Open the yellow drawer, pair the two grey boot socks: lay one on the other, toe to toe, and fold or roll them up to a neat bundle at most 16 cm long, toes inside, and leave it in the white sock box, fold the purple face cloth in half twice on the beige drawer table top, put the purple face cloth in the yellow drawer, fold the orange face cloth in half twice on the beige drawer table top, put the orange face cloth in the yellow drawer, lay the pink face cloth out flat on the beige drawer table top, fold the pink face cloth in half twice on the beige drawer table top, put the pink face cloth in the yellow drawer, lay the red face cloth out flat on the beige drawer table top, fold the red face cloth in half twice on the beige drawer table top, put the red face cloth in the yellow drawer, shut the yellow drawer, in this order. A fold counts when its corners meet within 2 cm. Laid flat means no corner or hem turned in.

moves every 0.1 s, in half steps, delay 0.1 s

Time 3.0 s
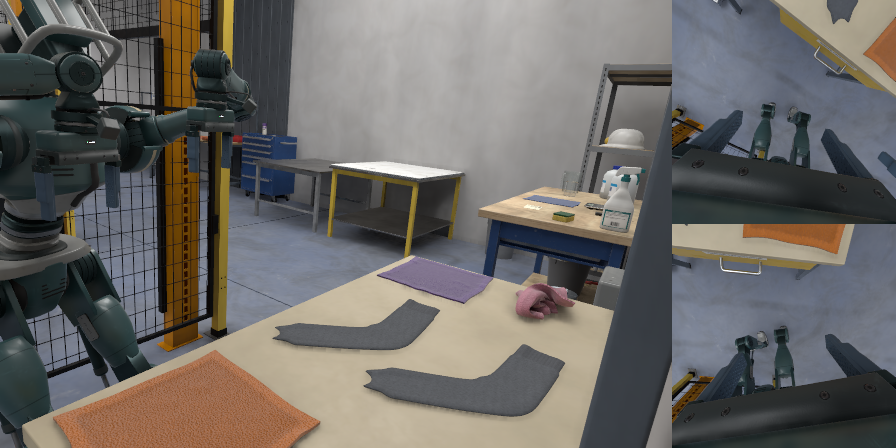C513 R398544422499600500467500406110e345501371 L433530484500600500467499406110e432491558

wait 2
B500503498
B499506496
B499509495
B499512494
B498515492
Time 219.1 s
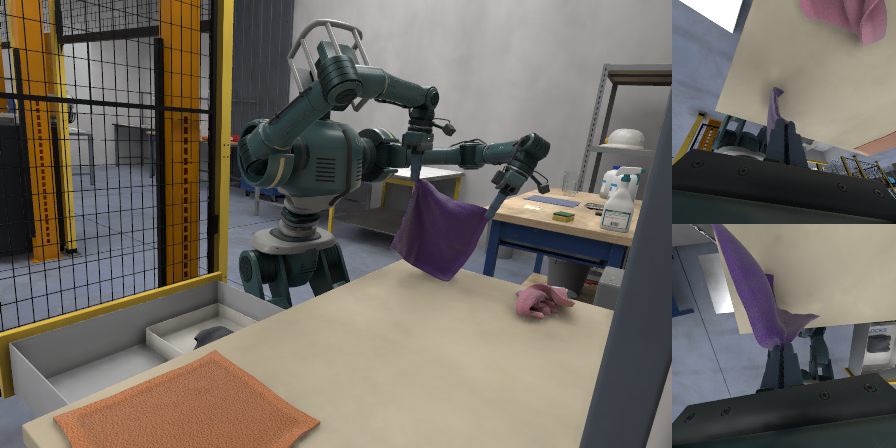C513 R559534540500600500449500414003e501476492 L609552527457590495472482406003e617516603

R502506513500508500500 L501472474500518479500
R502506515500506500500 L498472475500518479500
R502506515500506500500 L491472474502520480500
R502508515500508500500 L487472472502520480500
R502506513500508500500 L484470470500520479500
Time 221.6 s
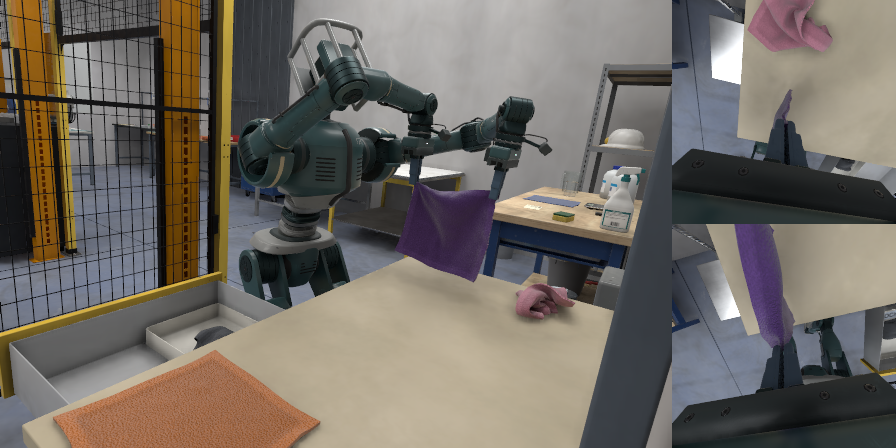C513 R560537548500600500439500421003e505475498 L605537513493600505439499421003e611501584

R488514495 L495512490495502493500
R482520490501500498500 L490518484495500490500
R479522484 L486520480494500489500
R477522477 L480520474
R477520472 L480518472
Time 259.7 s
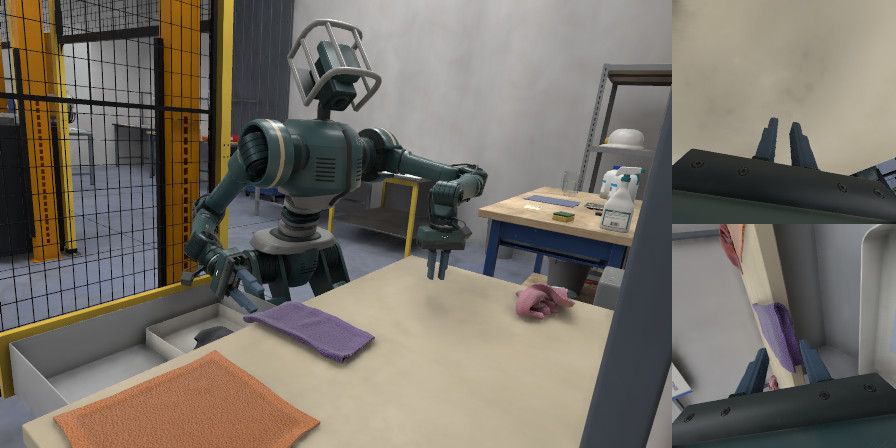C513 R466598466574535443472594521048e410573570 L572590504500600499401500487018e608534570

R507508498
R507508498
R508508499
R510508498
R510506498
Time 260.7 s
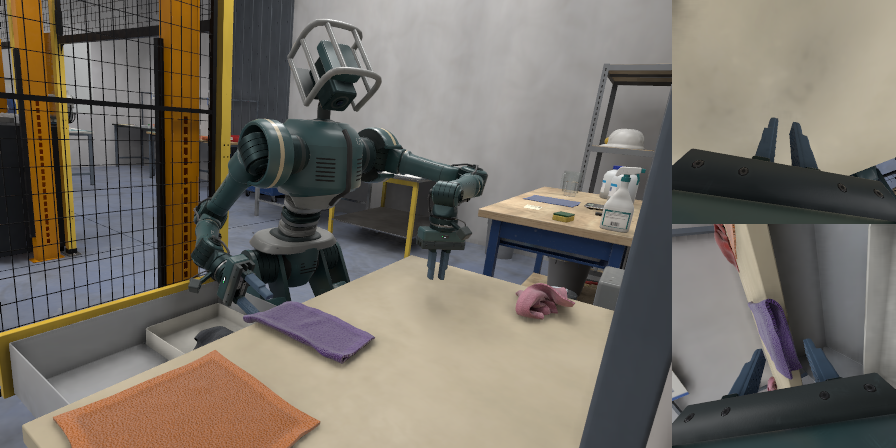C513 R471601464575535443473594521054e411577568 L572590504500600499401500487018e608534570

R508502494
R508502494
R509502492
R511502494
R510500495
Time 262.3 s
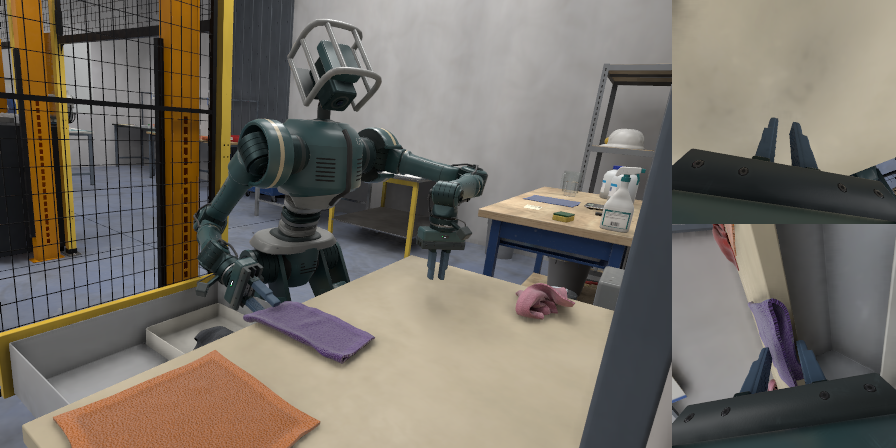C513 R476601461574535443473594521031e413580564 L572590504500600499401500487018e608534570

R501498498
R500498500
R500498500
hold
hold
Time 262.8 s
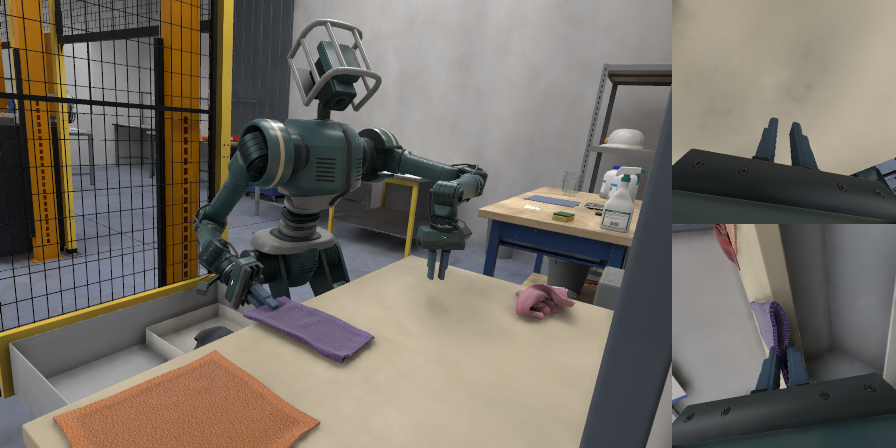C513 R476600460574535443473594521011e412580563 L572590504500600499401500487018e608534570

hold
hold
hold
hold
hold
R500500500500500500511
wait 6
R497500503
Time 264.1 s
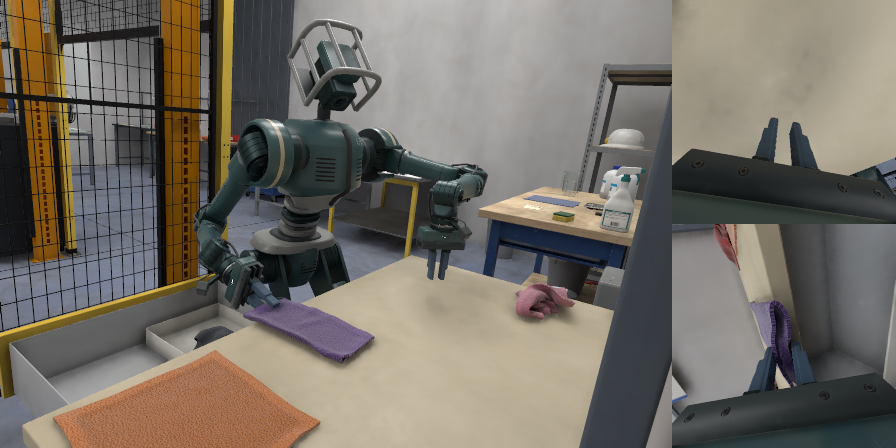C513 R476600460574534443473594521022e412580563 L572590504500600499401500487018e608534570

R493498505
R493498505
R493498505
R493496505
R493496505
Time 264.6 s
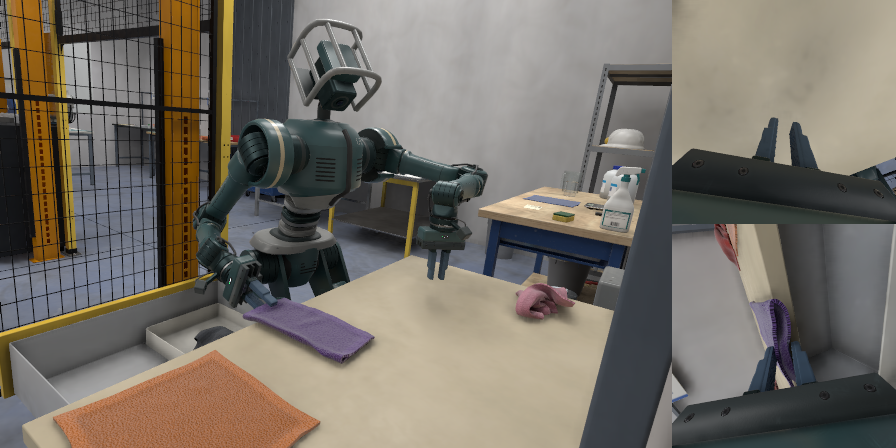C513 R474600462575534443473594521022e412579565 L572590504500600499401500487018e608534570

R493498505
R496498505
hold
R500500500
hold
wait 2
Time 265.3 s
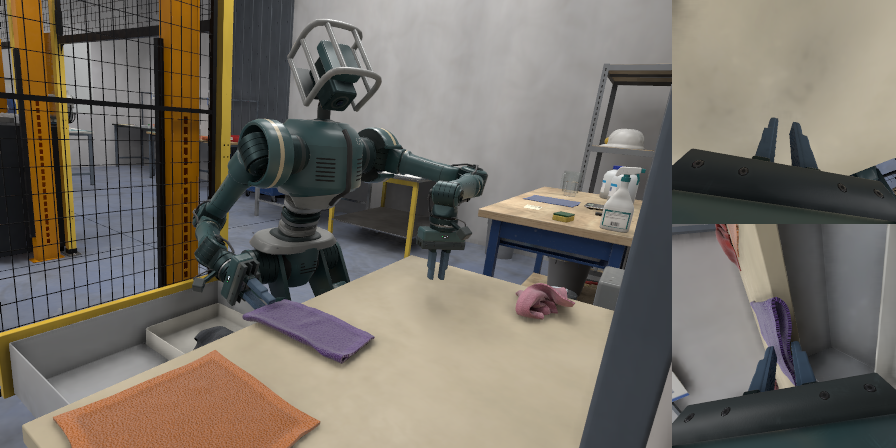C513 R473599462574534443473594521022e411578566 L572590504500600499401500487018e608534570

R501500498
R504502495
R507502495
R507502495
R505502497
R505502497
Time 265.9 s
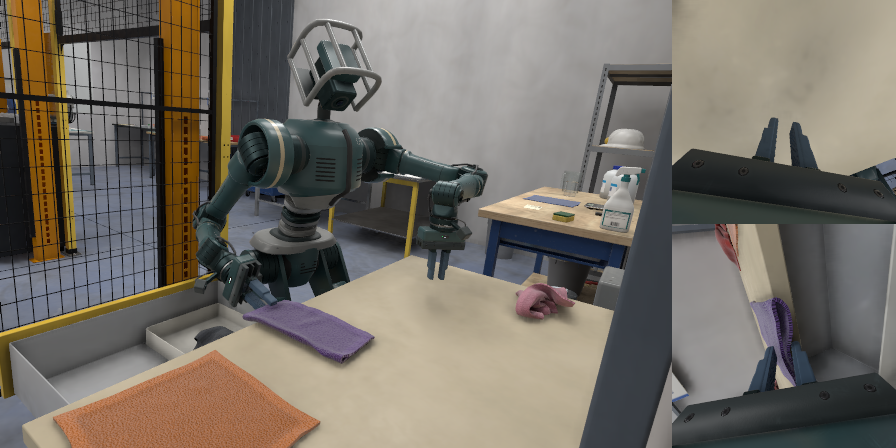C513 R474600461575534443473594521022e412579565 L572590504500600499401500487018e608534570

R507502495
R505502494
hold
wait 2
R500500500500500500478
hold
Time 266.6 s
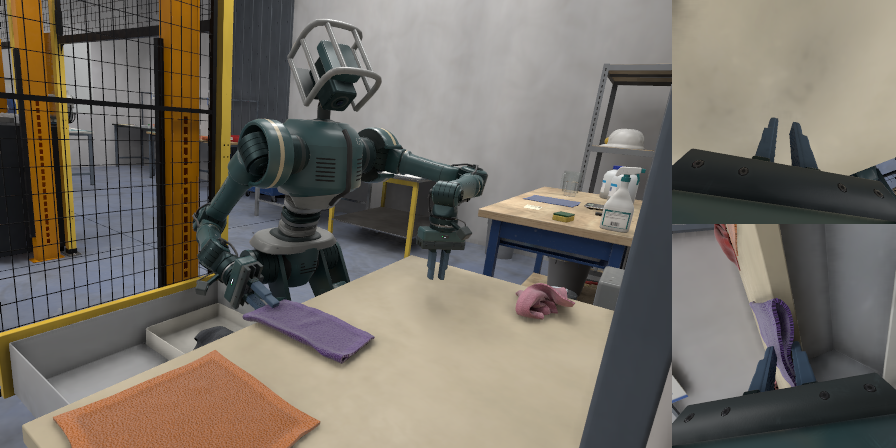C513 R476600460575534443473594521022e412580563 L572590504500600499401500487018e608534570

hold
hold
hold
hold
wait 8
R504494498
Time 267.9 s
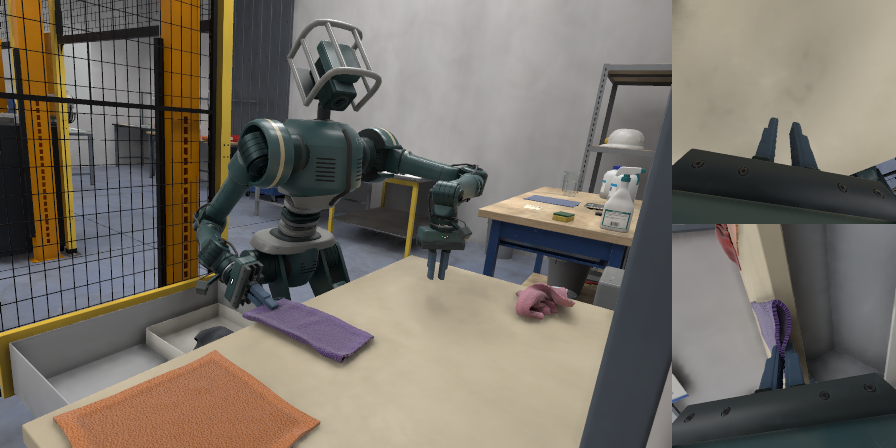C513 R476600460575534443473594521005e412580563 L572590504500600499401500487018e608534570

R507482495
R514470491502500501500
R518462486503500503500
R522460484505500507500
R523464483508500509500
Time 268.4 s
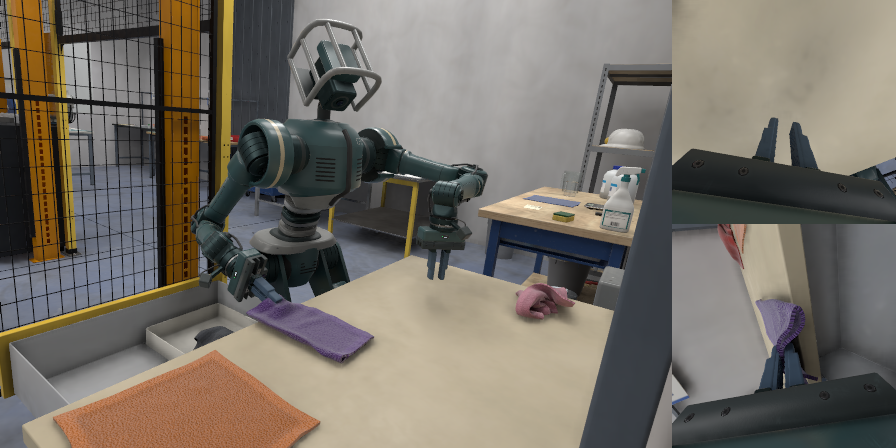C513 R479593458574537444471593522005e412583557 L572590504500600499401500487018e608534570

R524470481511500512500
R524474481512500516500
R523476483516500522500
R523480483517500523500
R523484483520500523500
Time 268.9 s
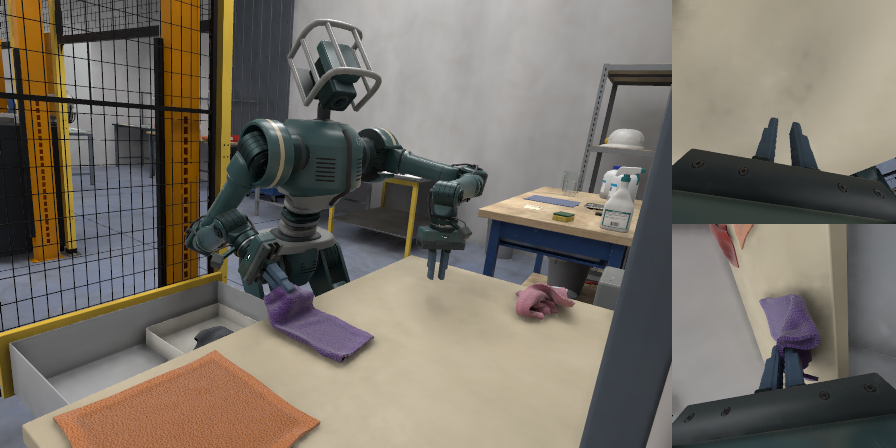C513 R485586453567553449457585532005e413589536 L572590504500600499401500487018e608534570

R520484483520500523500
R519486485519500524500e515496386
R518492486519500524500e520490392
R518494486519500524500
R516494488519500524500
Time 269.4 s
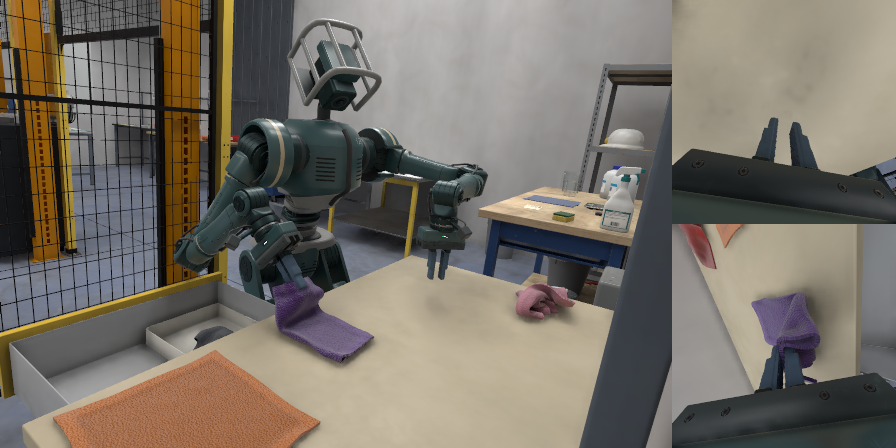C513 R490582450555573458443569544005e416589512 L572590504500600499401500487018e608534570

R518494489518500522500e515462404
R518494489518500522500e508450406
R516496488519498524500e508442409
R516496488519498524500e516442418
R515498489518500522500e524448430
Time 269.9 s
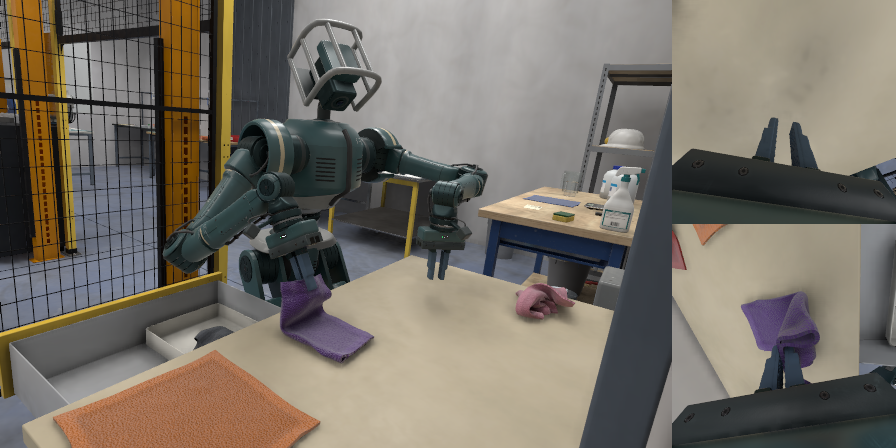C513 R495581446537589472430546554005e420577486 L572590504500600499401500487018e608534570

R515502489518500522500e527454439
R515502489519500524500e535458445
R515502489519500524500e540460452
R515502489518500522500e541466459
R515502489518500522500e545468465
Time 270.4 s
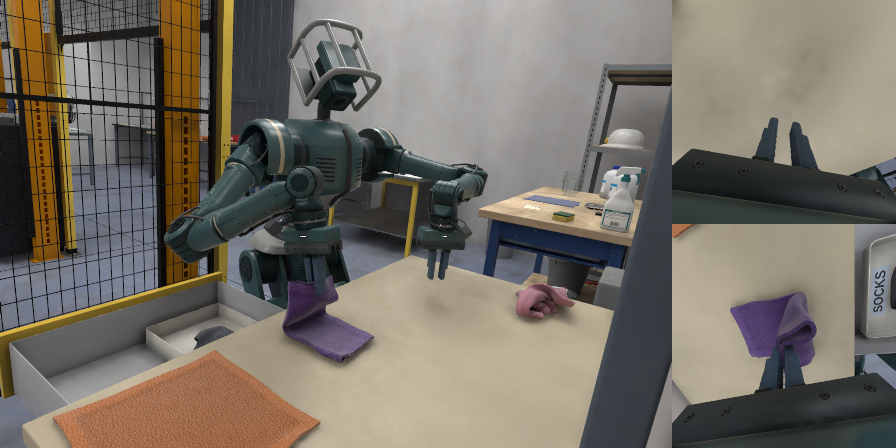C513 R499581443516598488422520560005e428565470 L572590504500600499401500487018e608534570

R516502488517500523500e543458463
R518504489517500523500e539448462
R516508488518500522500e538448466
R516510488518500522500e542450470
R518512489517498523500e547452474
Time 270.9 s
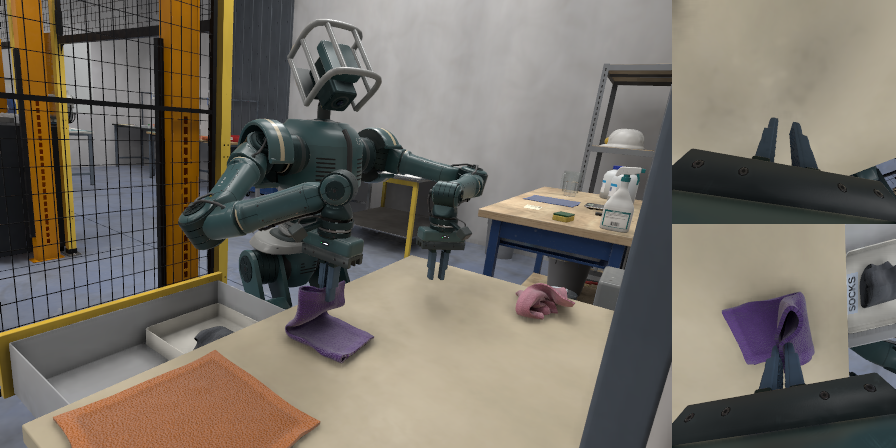C513 R503582440495600504421493561005e439553460 L572591504500600499401500487018e608534570

R518514486519500524500e554454478
R518514486519500524500e558454482
R518514486517500523500e562458488
R520520486516500522500e570466493
R522526484517500520500e577476501
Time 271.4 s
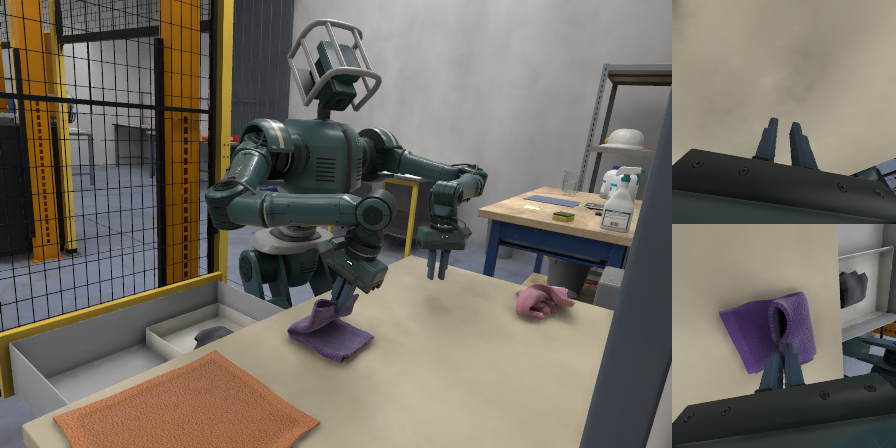C513 R507586436473594521426466557005e454541455 L572590504500600499401500487018e608534570

R518526486514500518500e573484505
R512518489509500514500e557488508
R507508495
hold
R500500500
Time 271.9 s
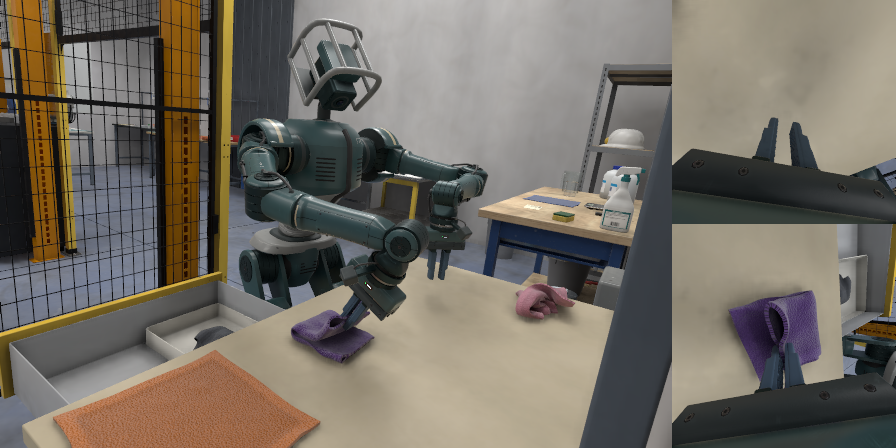C513 R511591433460587530432450553005e470537456 L572590504500600499401500487018e608534570

R498502499502500501500
R500502500
hold
hold
hold
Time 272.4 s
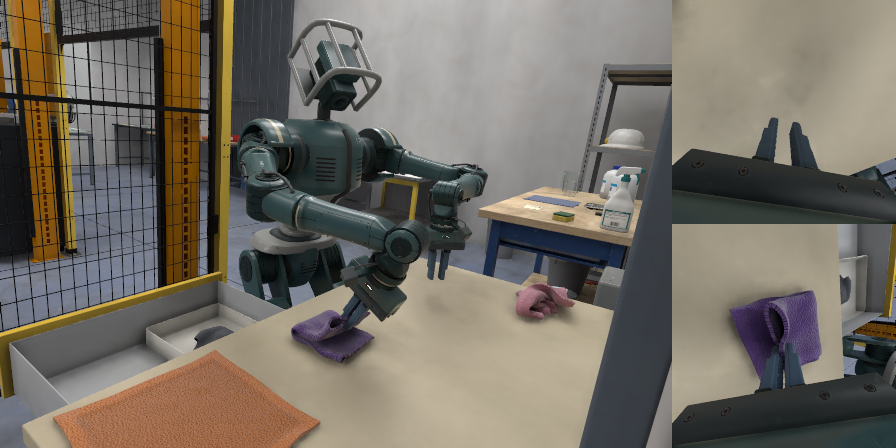C513 R511591433460586531432450553005e470537456 L572590504500600499401500487018e608534570

R501502498502500501500
R503504497503500503500
R504506495503500505500
R505510494503500505500
R507512495505500507500e535494512
R507510495505498507500e536492513
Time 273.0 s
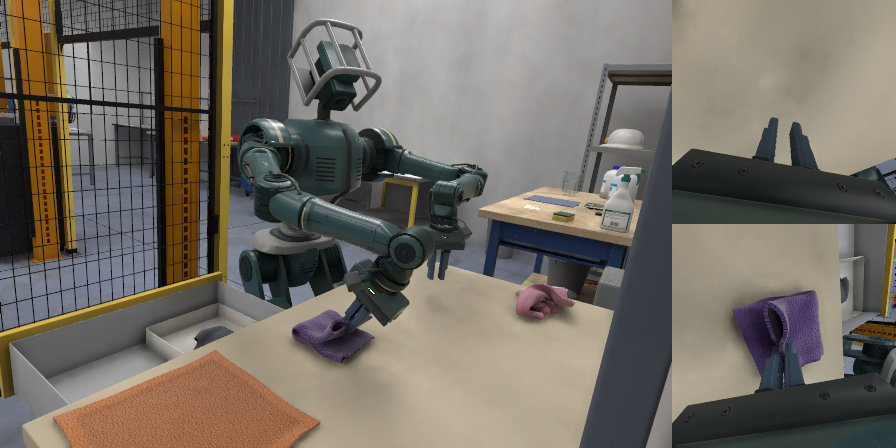C513 R512593432458585533433447552005e475537457 L572590504500600499401500487018e608534570

R508508494503498505500
R507510495505500504500
R504510495
R503506497500500503500
R501502498500500503500
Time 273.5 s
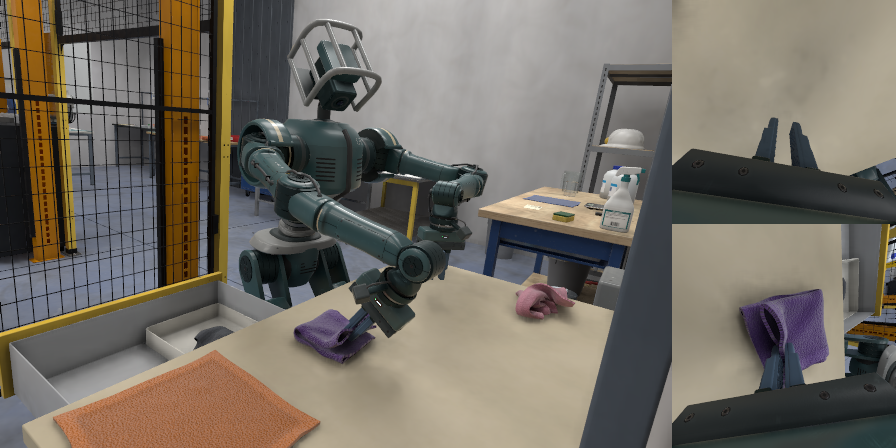C513 R514595431454581536435442549005e484537461 L572590504500600499401500487018e608534570

hold
hold
R500500500500500500511
hold
hold
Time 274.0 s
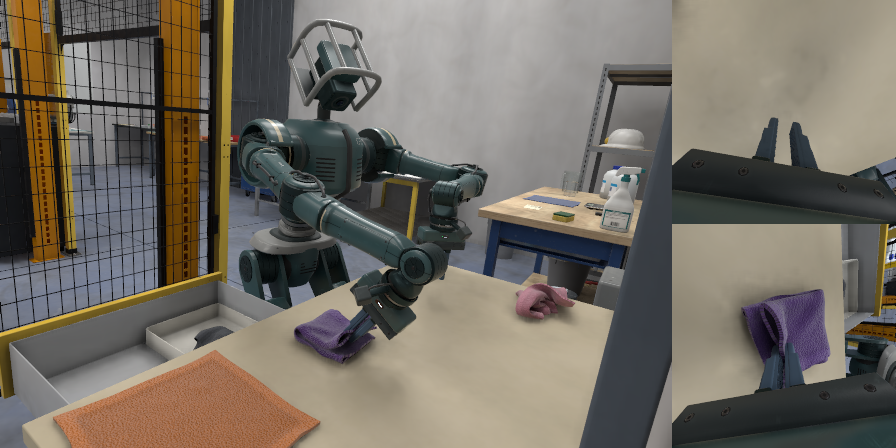C513 R514596431453581536436441549010e486537462 L572590504500600499401500487018e608534570

hold
hold
R501500498
hold
R503498500
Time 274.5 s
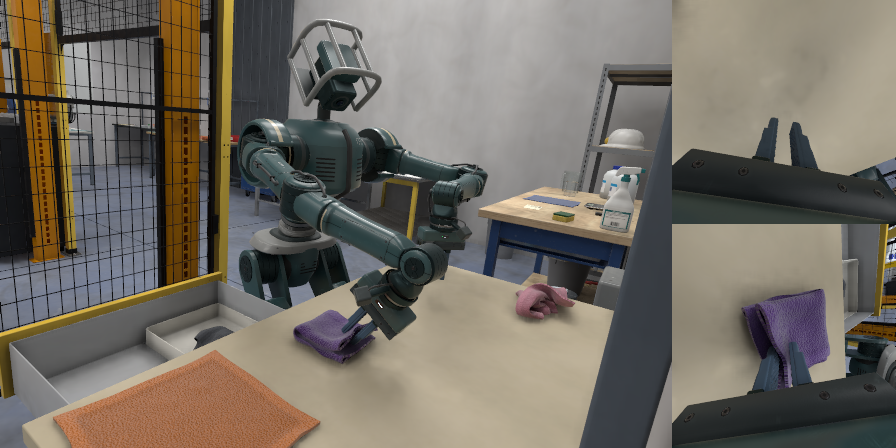C513 R514596430453581536436441549016e487537462 L572590504500600499401500487018e608534570

hold
hold
hold
R504500495498500499500
R508498491498500496500
R515498489495500493500
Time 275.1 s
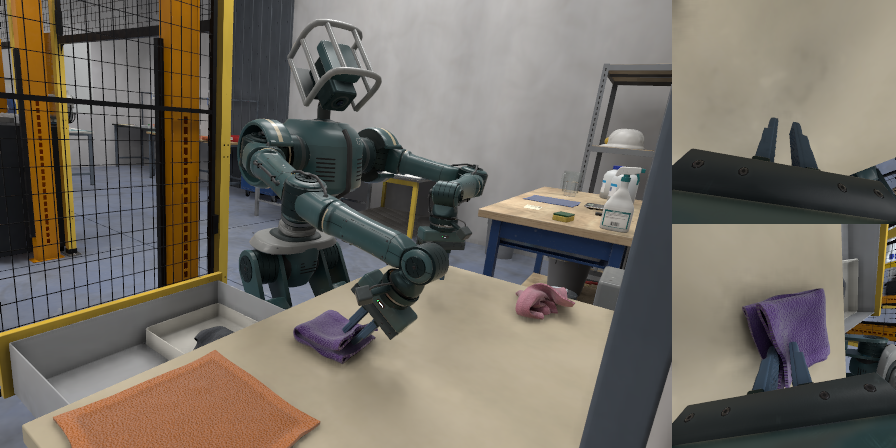C513 R515595430454581535436442550016e488537462 L572590504500600499401500487018e608534570

R518498486494500492500
R519500485492500491500
R519500485491500489500
R520498486491500489500
R519494485492500488500
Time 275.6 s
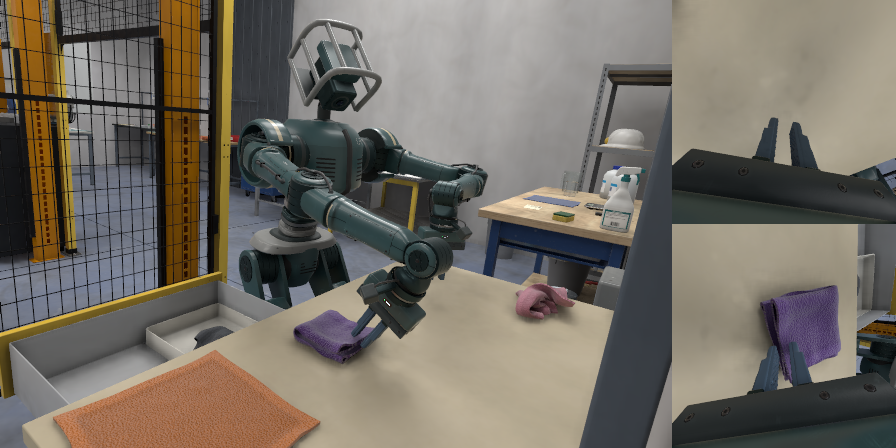C513 R519595427460587531432450553016e490535463 L572590504500600499401500487018e608534570

R515488489491500486500
R509484492491500486500
R505480494489500488500
R507480495491500489500
R505482497494500489500
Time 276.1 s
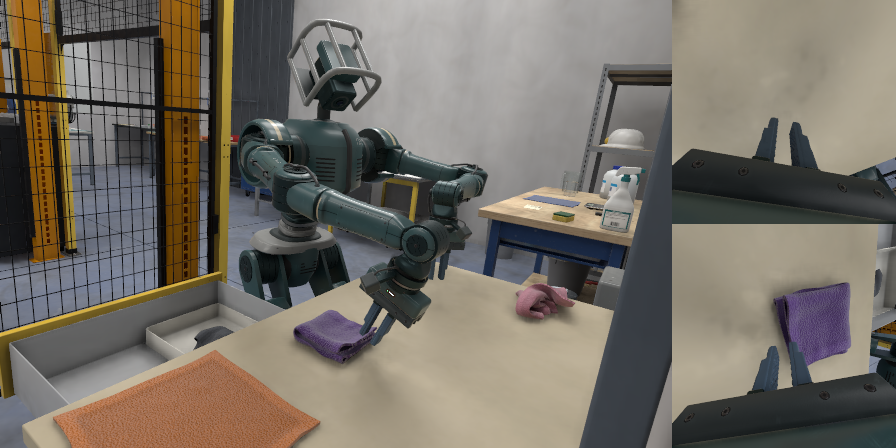C513 R523592424470593523426463557016e481533459 L572590504500600499401500487018e608534570

R503488497495500493500
R501494498497500497500
hold
R500500500
hold
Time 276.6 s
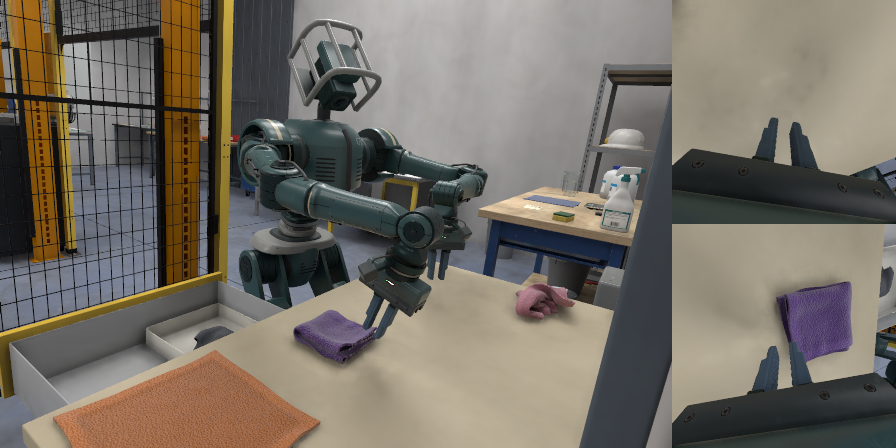C513 R524589423475595519425469558016e476531457 L572590504500600499401500487018e608534570

hold
hold
R499500507498500496500
R498500514494500492500
R496500523491500486500
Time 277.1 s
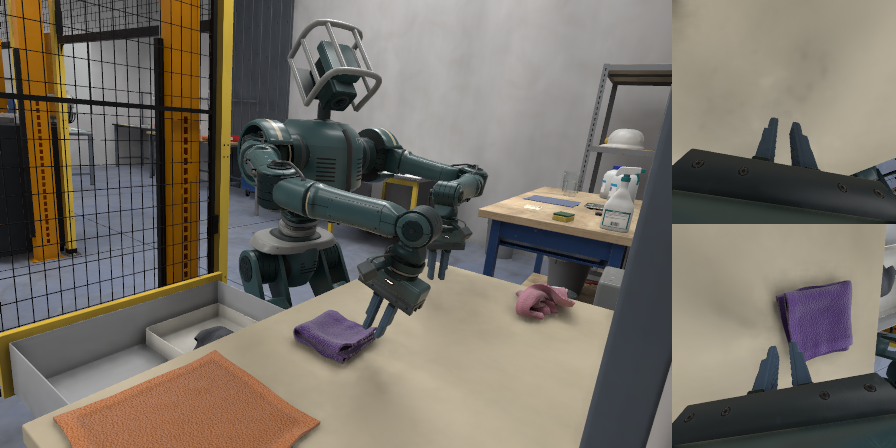C513 R523589425478596517424472558016e472532456 L572591504500600499401500487018e608534570

R496498531488500484500
R497498537486502482500e427496489
R497500537489502482500
R495508533489500482500
R493518529489500485500
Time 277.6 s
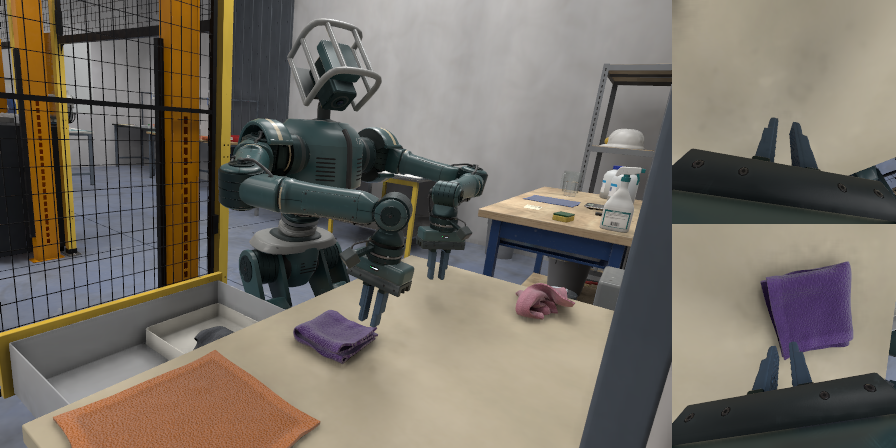C513 R523589433492599506421490561016e457531453 L572590504500600499401500487018e608534570

R494526522492500488500
R495528514495500490500
R498526509
R499520502498500499500
R500512500
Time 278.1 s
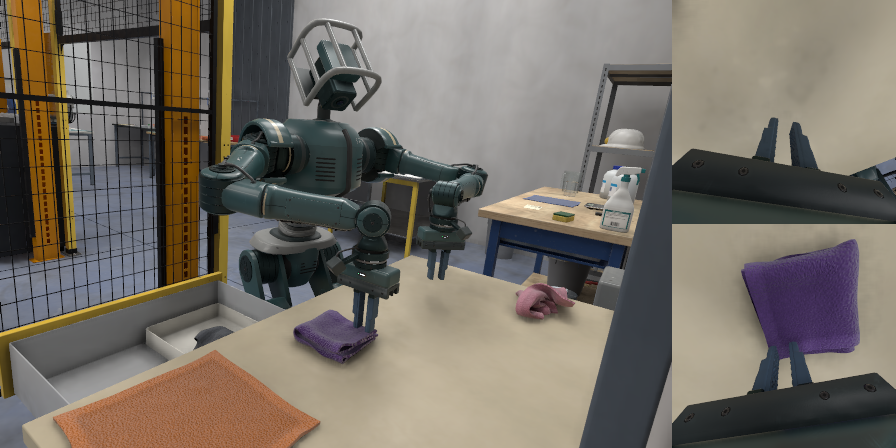C513 R521596437501600500421500561016e448535454 L572590504500600499401500487018e608534570

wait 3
R500502500
R500504500
R500506500
hold
R500504500
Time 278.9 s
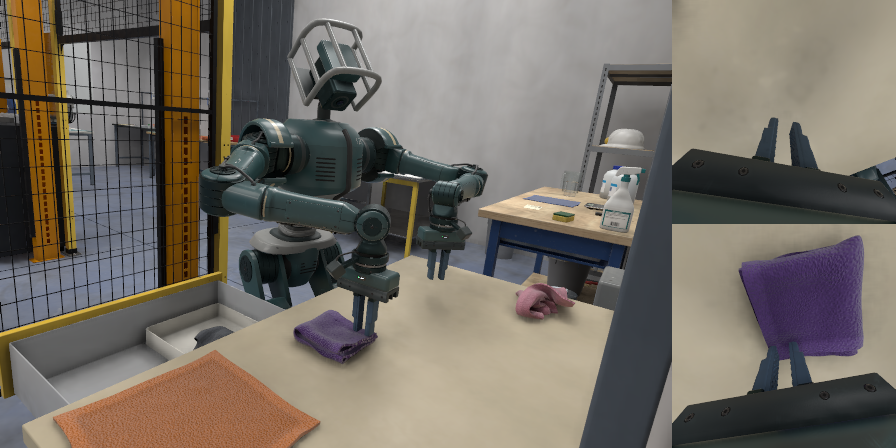C513 R521597437501600500421500561016e448535454 L572590504500600499401500487018e608534570

R500504500
R500504500
R500504500
R500506500
hold
hold
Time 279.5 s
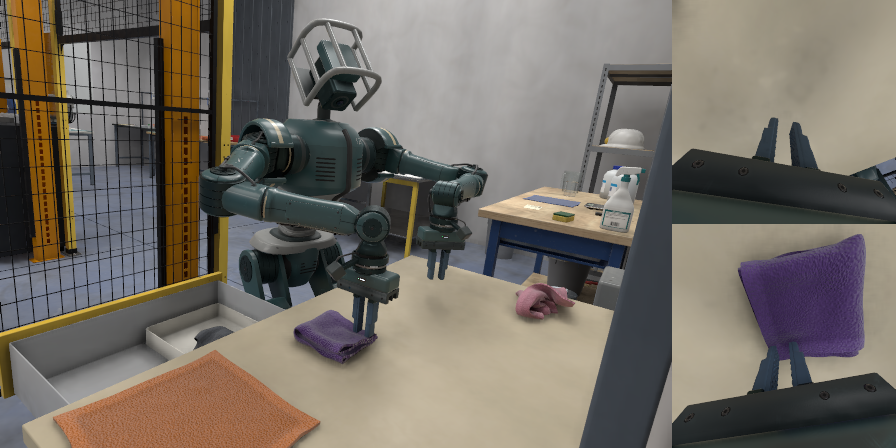C513 R521598437501600500421500561016e448536454 L572590504500600499401500487018e608534570

hold
R498492499
R498482499
R497478497
R497478497500498503500
R497486500
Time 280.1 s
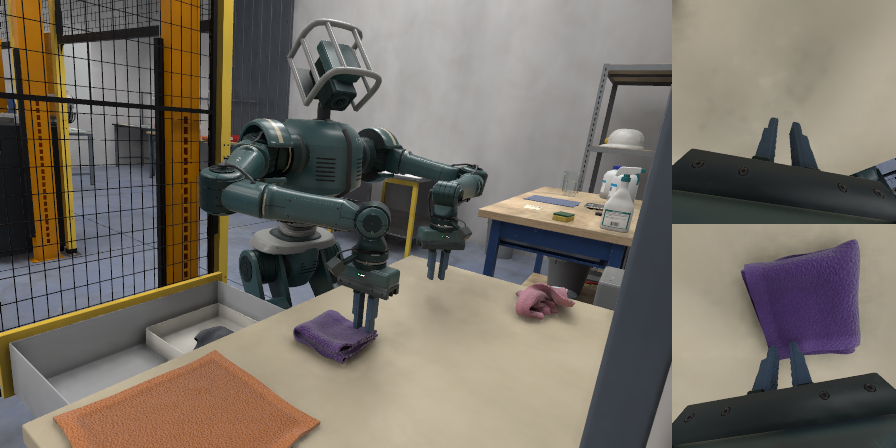C513 R521595437501600500421500561016e448534454 L572591504500600499401500487018e608534570

R500494500500500500500
hold
R500500500
R500500500500500500540
R493498499500500500540
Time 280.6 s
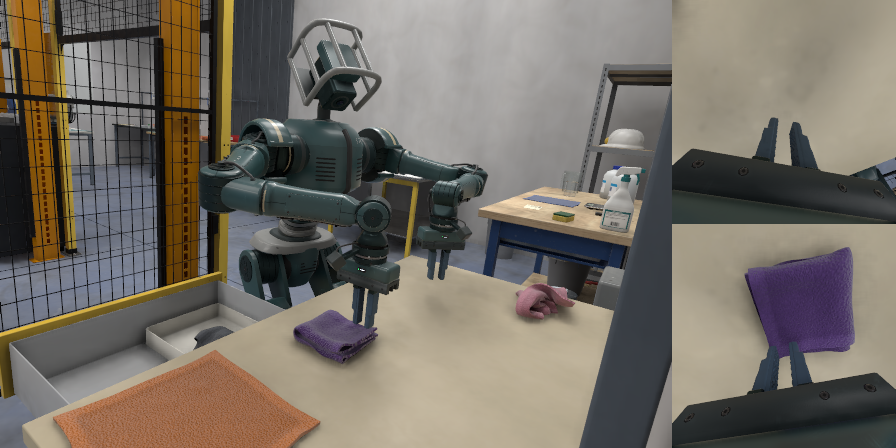C513 R521593437500600500420500561016e448534453 L572590504500600499401500487018e608534570

R486496498500500500540
R479492497500500500540
R471488496500500500539
R469488496
R469490496
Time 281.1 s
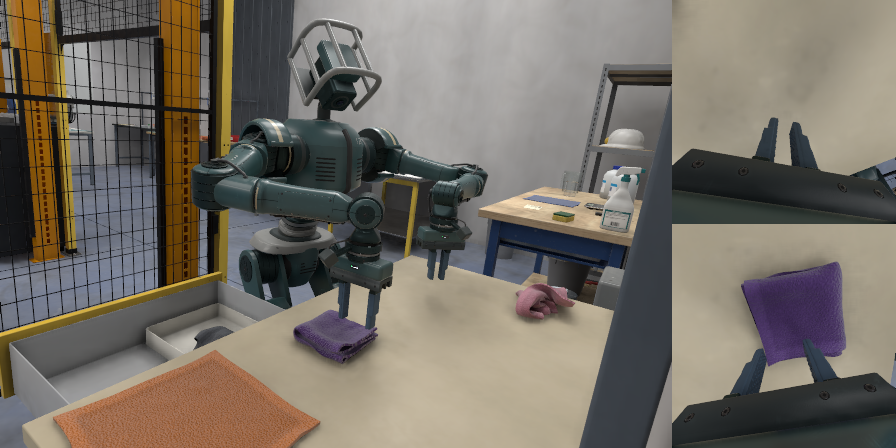C513 R516591436500600500421500561056e443533454 L572590504500600499401500487018e608534570

R469496496
R470502498
R474506499
R482506500
hold
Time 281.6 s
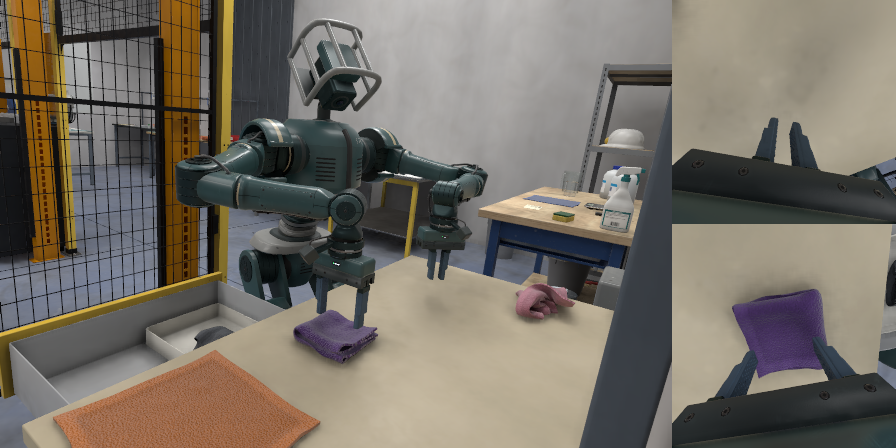C513 R508590436500600500421500561077e436532455 L572590504500600499401500487018e608534570

R497502500
hold
hold
R500512500
R500524500
R500528500498502499500
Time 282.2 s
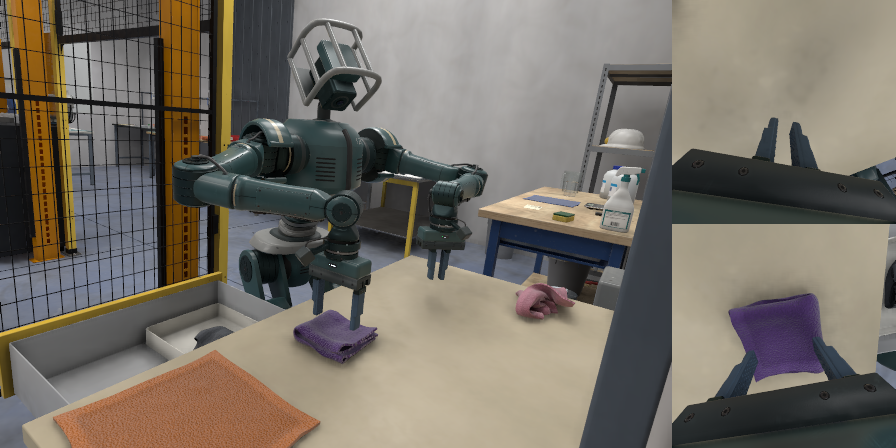C513 R507593436500600500421500561077e435533455 L572590504500600499401500487018e608534570

R498524499
R498516499
hold
hold
hold
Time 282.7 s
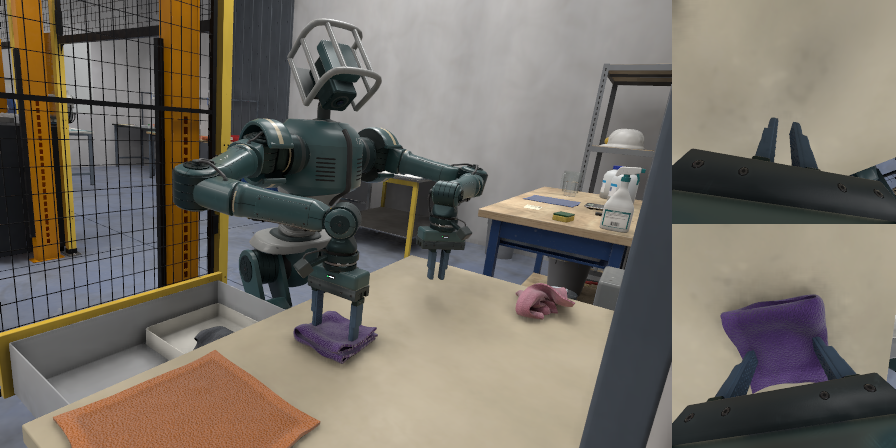C513 R507597435500600500421501561077e435534455 L572590504500600499401500487018e608534570

R500504500
R500506500
R500506500
R500506500
R500508500
hold
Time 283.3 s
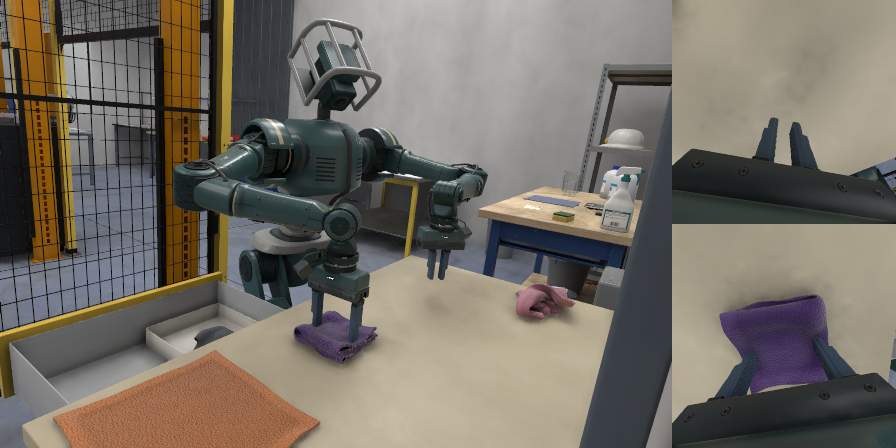C513 R507598435500600500421501561077e435534455 L572590504500600499401500487018e608534570

R499508502
hold
R498508499
hold
R499510502
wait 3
R500510500502500501490
R500510500502500501490
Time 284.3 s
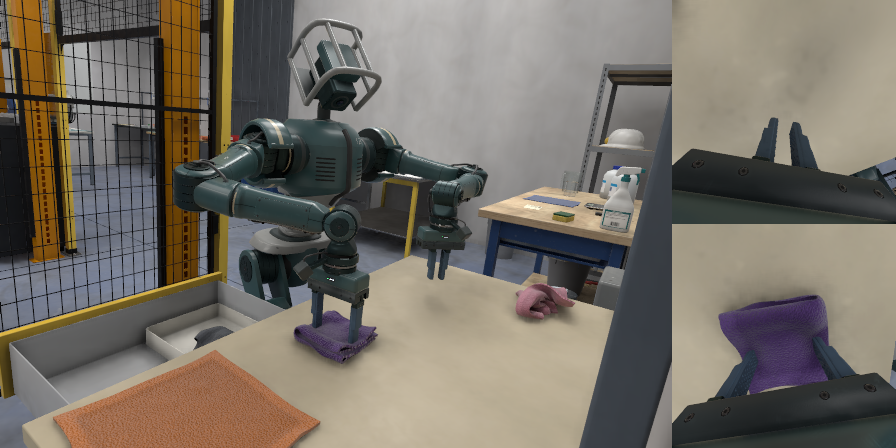C513 R507598435501600499421501561077e435535455 L572590504500600499401500487018e608534570

R499510502500500500490
R497508500500500500490
R497510500500500500490
R500510500500500500490
R499510502502500501490
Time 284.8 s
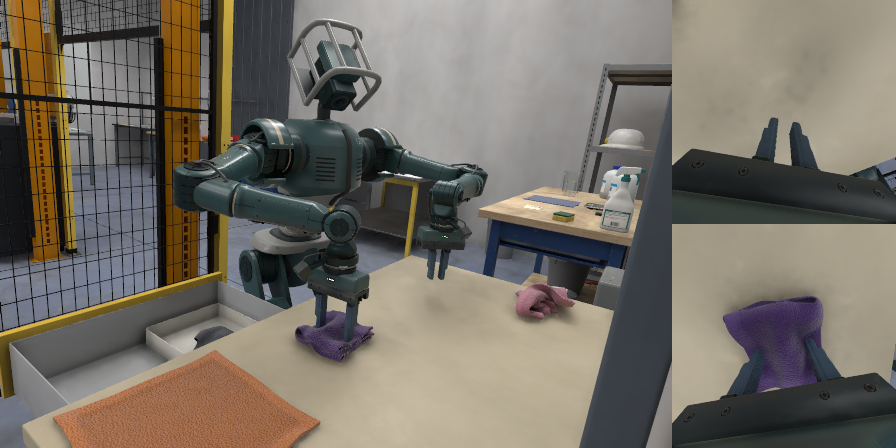C513 R507598435501600499421501562053e435535455 L572590504500600499401500487018e608534570

R499510502502500501490
R500510500500498500490
R500510500500498500490
R497510500502500501490
R497510500502500501490
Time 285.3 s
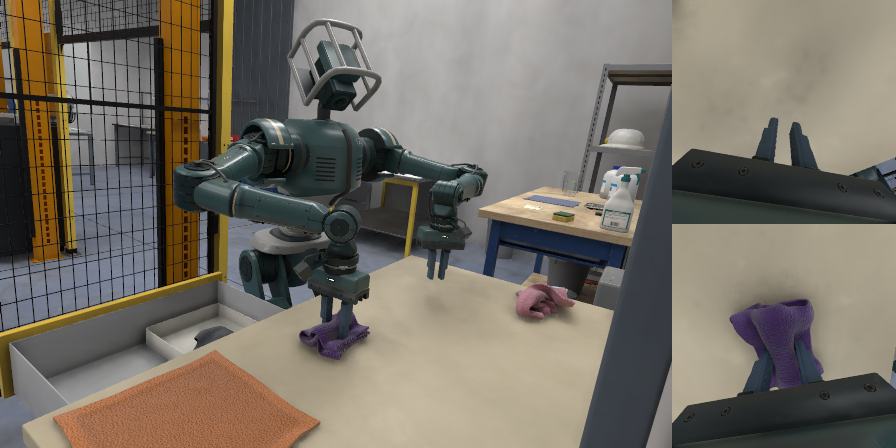C513 R507598435501600499421501561030e435535455 L572590504500600499401500487018e608534570

R499510502500500500490
R499510502500500500490
R499512502502500501490
R500512500502500501490
R500510500500500500490
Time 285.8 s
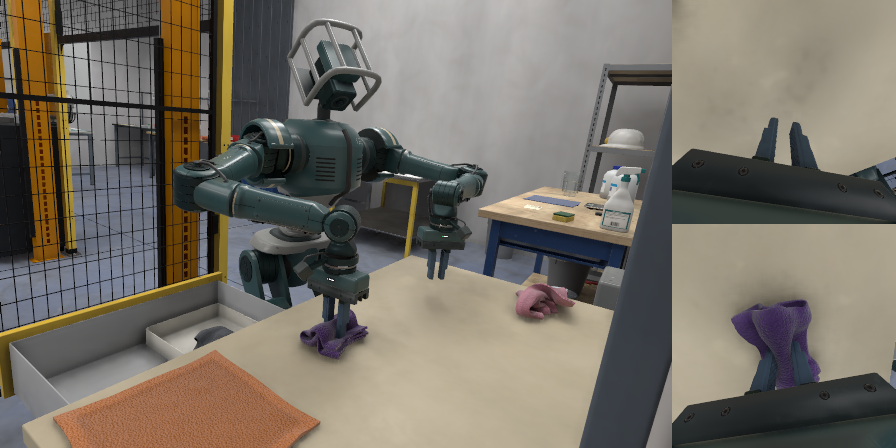C513 R507598435500600500421501561019e435535455 L572590504500600499401500487018e608534570

R499510502500500500490
hold
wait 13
R498490499
R496478499502498501500
R486464498502498501500
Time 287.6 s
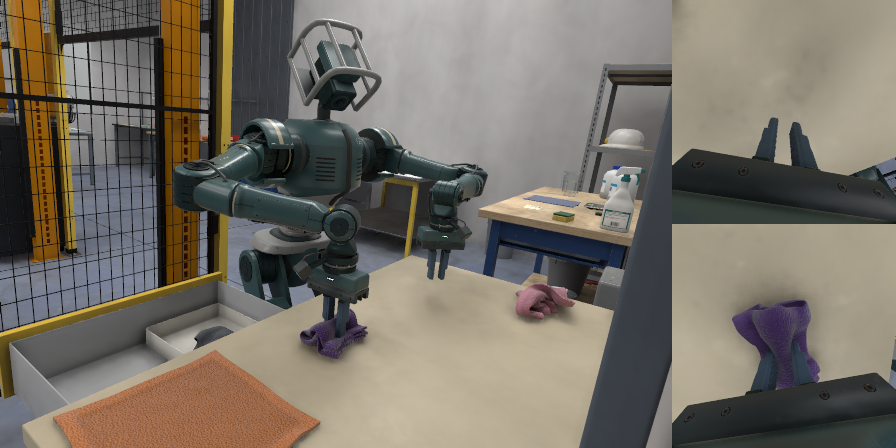C513 R507597435500600499421501561018e435534455 L572590504500600499401500487018e608534570

R471456496
R453462490
R437476487
R431484485
R430484483
